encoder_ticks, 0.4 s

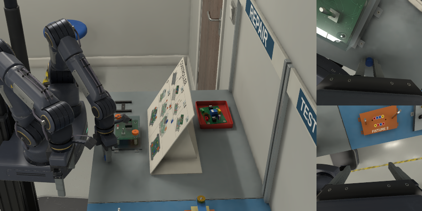R joints 30 -8 -13 96 -17 78 -41, 251 -497 1065, 0 0 -100, 0 -100 0, 110. L joints -76 58 -29 97 18 48 74, 302 -153 865, -1 0 -100, 53 -85 0, 21. Torso joints 480. Base. Camera 596 -1493 2002, -6 83 -55, 100 7 0
2388,1958,1903,3142,1858,2936,1580,110,1187,2702,1721,3149,2251,2598,2888,21,480,0,0,2048

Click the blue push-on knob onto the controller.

2387,1958,1904,3142,1858,2936,1580,110,1172,2655,1702,3140,2230,2654,2898,10,480,0,0,2048
